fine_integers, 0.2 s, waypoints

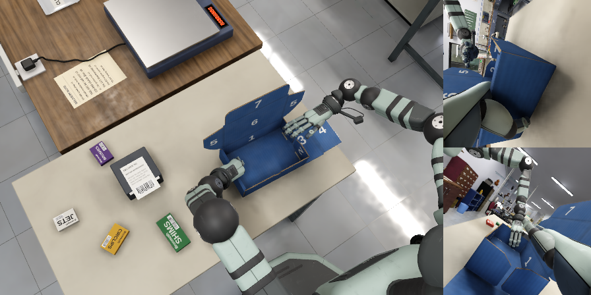R 520 -142 77, -26 53 -81, 8 85 52, 25, tips 46 87 63, 22 120 81, 3 129 85, -15 122 82. L 541 107 18, 40 -3 -92, -5 100 -6, 14, tips 11 -26 103, 18 -51 103, 4 -55 103, -10 -54 101. Base. Camera 211 340 1210, 32 -19 -93, -45 -89 3
51976,-14227,7662,-120,-27514,-7975,2462,4612,8733,6250,2248,12046,8133,314,12865,8526,-1523,12166,8175,54077,10722,1817,-897,27295,-658,1447,1100,-2629,10286,1778,-5128,10296,387,-5545,10341,-1044,-5352,10144,0,0,0

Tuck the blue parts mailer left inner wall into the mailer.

52016,-14232,7624,-105,-27505,-7975,2422,4600,8723,6250,2238,11990,8181,317,12879,8510,-1532,12164,8178,54083,10849,1929,-888,27237,-622,2740,1205,-1904,10395,1778,-5828,10496,386,-5945,10441,-1043,-6018,10144,-1,14,6
